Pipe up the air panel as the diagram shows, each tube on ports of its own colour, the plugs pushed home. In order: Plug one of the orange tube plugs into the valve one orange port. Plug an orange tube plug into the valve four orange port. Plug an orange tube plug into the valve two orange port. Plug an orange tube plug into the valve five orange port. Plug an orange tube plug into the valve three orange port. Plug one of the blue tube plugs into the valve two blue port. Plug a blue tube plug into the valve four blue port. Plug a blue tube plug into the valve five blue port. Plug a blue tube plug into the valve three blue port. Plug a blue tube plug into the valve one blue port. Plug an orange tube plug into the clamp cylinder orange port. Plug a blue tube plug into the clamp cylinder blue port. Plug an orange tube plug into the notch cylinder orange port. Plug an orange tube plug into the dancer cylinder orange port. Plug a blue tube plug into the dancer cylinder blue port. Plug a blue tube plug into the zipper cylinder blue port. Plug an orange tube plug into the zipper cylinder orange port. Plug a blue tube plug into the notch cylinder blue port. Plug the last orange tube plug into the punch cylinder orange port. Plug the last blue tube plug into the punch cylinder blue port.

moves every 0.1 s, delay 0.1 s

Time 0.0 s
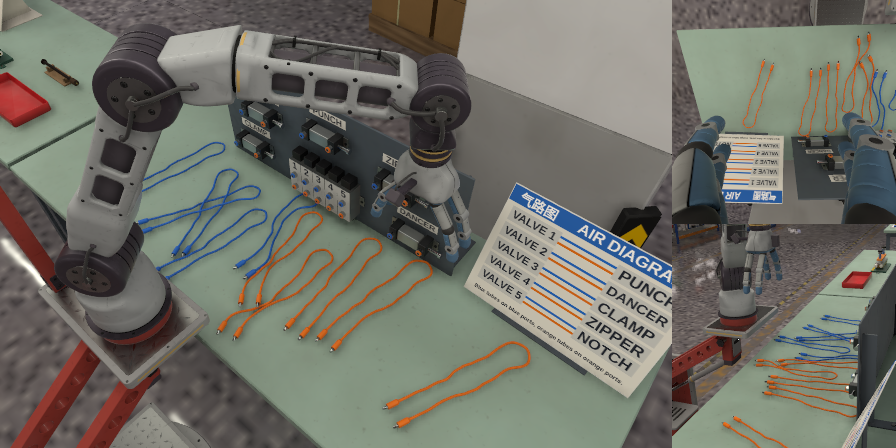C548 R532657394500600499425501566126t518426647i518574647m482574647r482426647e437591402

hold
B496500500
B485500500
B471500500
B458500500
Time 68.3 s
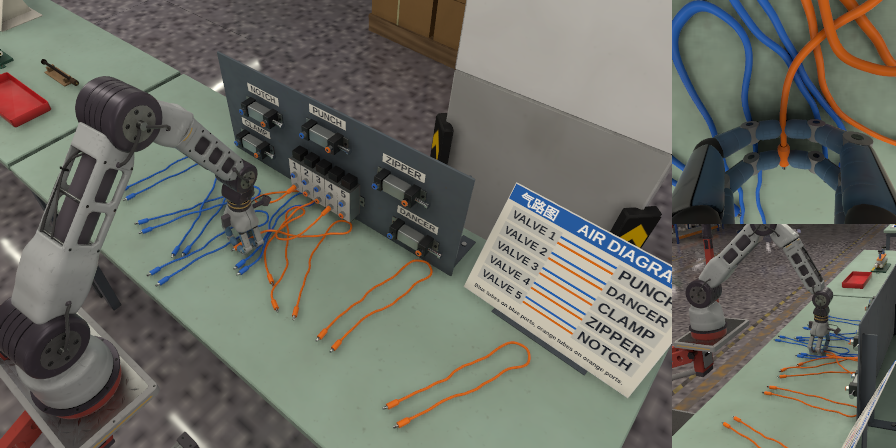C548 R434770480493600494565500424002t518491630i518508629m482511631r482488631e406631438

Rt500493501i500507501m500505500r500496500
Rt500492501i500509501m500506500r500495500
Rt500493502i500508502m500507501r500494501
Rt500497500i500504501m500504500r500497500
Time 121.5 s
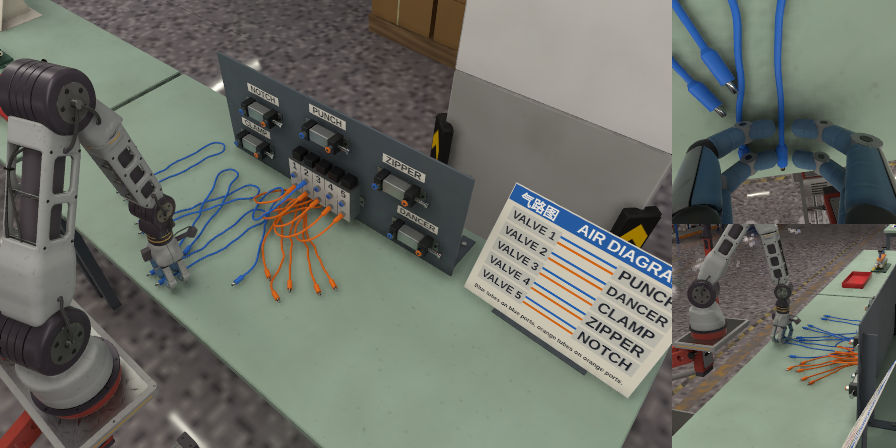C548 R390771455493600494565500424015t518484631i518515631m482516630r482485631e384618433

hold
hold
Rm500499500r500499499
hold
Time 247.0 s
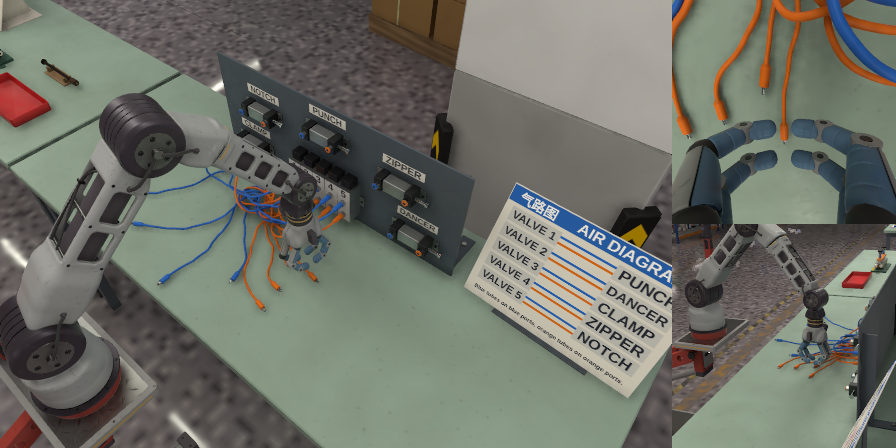C548 R479760455506600493579500562014t518485630i518515631m482515630r482485631e422630421

R500521500
R500513500
R500507500
hold
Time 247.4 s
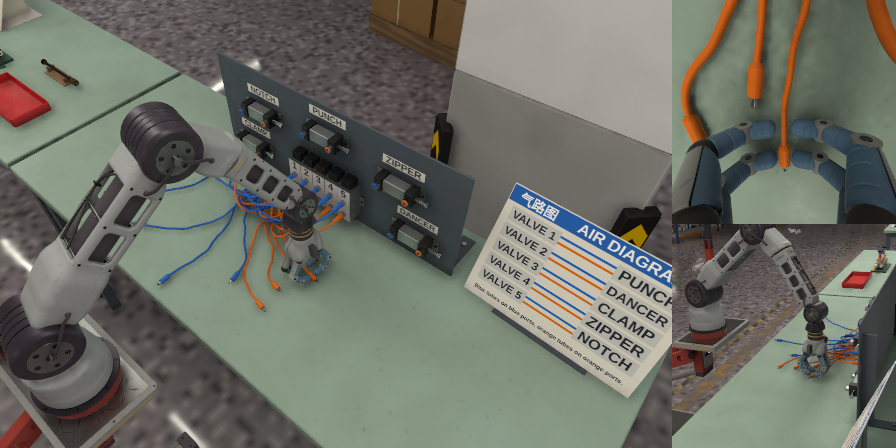C548 R479771455506600493579500562014t518485630i518515630m482515630r482485631e426636424

Rt500499501
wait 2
Rt500503501i500497501m500497500r500504500
Rt500502499i500497499m500496498r500504498
Rt500508496i500488494m500487493r500513493
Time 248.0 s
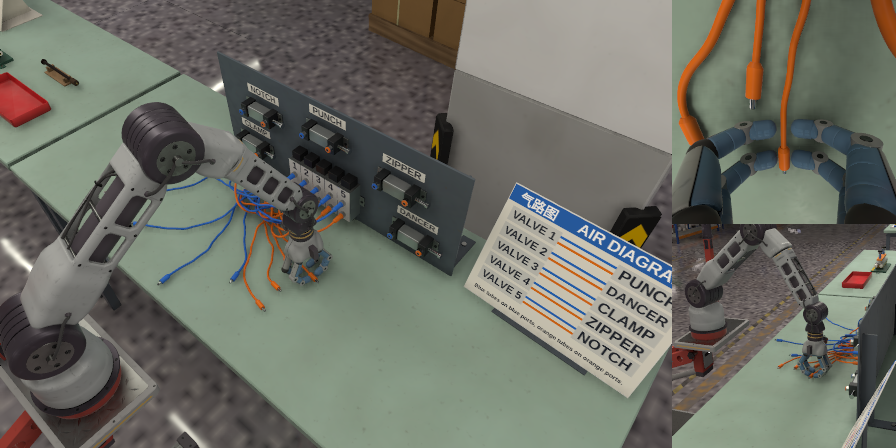C548 R479771455506600493579499562013t518486630i518515630m482514630r482485631e426636424

Rt500512492i500481488m500480487r500520487
Rt500513492i500481487m500479486r500521485
Ri500483489m500478486r500522486
R500499500t500512494i500482489
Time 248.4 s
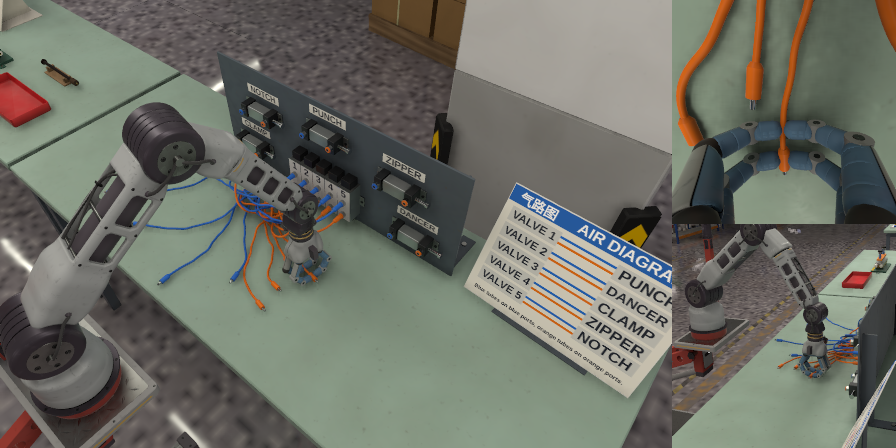C548 R479771455506600493579500562001t518491627i518508627m482511629r482488629e426636424

R500497500
R500490500t500512493i500481488m500477485r500524485
R500480500t500513492i500480487r500524484
R500477500i500480486m500476484
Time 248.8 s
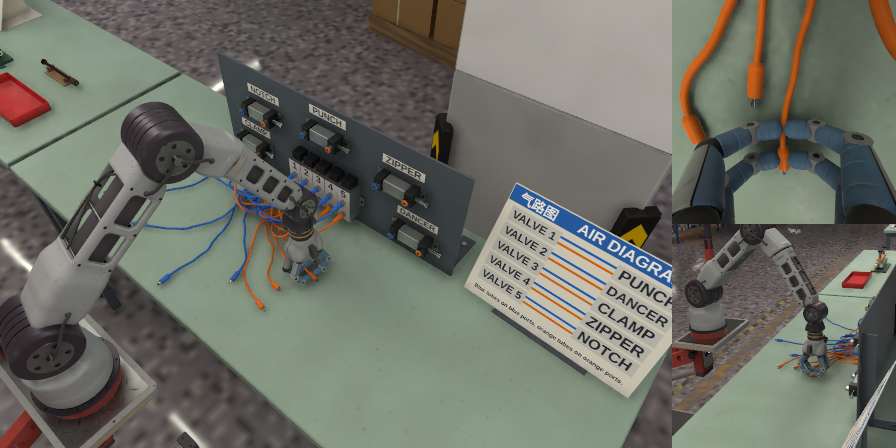C548 R479770455506600493579500562000t519492629i518508629m482511630r482488630e425635424

R500482500r500525483
R500489500t500513491i500479485
hold
R500499500500500501500
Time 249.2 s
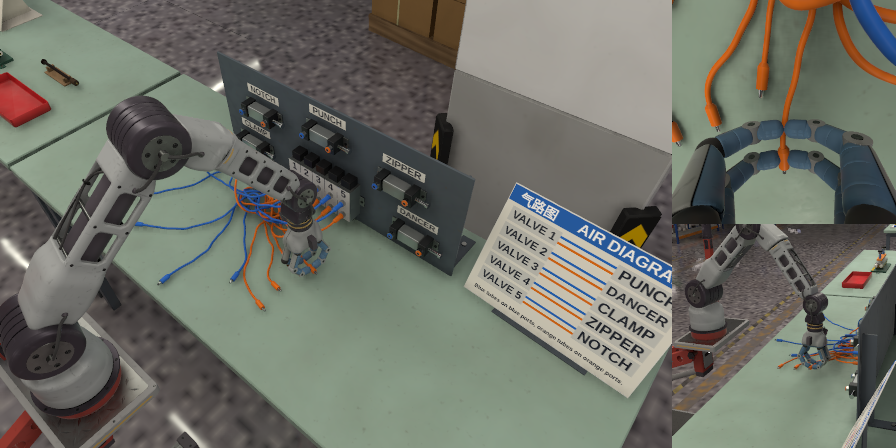C548 R479762455506600493579499562000t519493629i518508629m482511630r482488631e422631421

Rm500475483
Rt500513491
hold
R501499498r500526482
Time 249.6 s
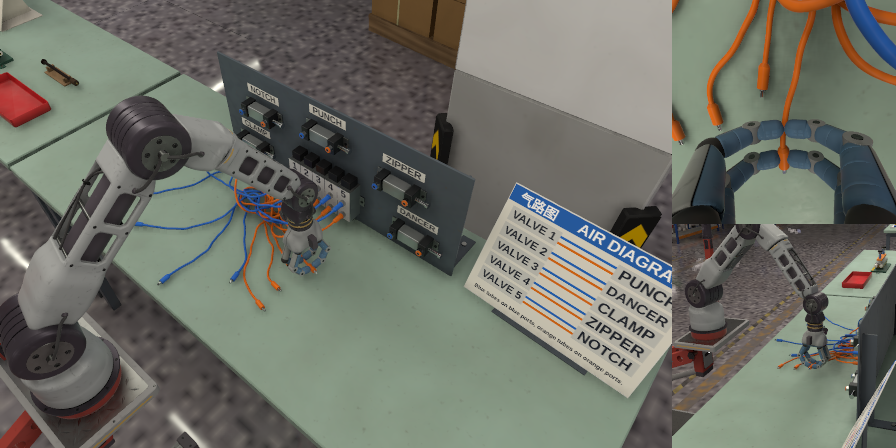C548 R479761455505600493579500562000t519493629i518508629m482511631r482488631e422631421

R502498495
R506494486
R511489475m500475482
R516484463i500478484
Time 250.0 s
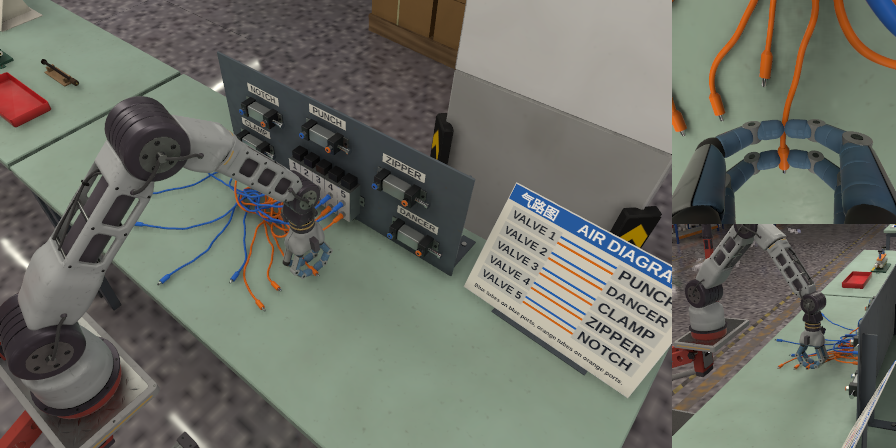C548 R480759451505600493579500562000t519493629i518509630m482511631r482488631e422630419

R519481455t500513491
R521479451
R521479449
R522479449t500514490
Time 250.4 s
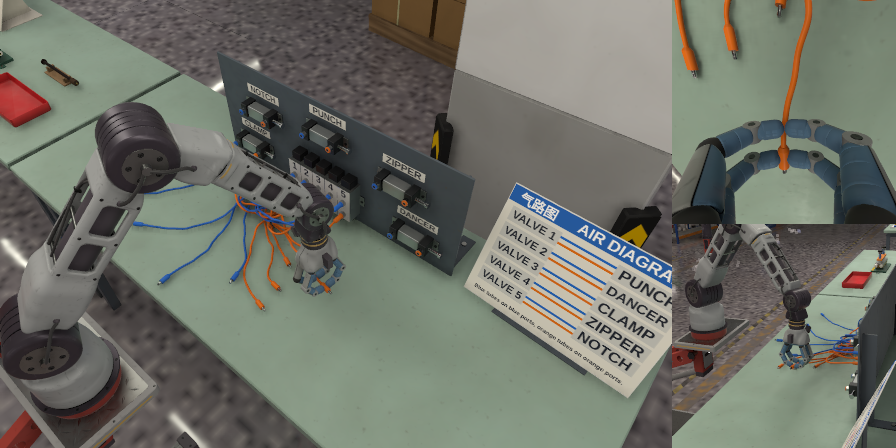C548 R490750428505600493579500562000t519493630i518509631m482510631r482489631e423623404

R522478449
R522479449
R521478451
R515479458499498500500
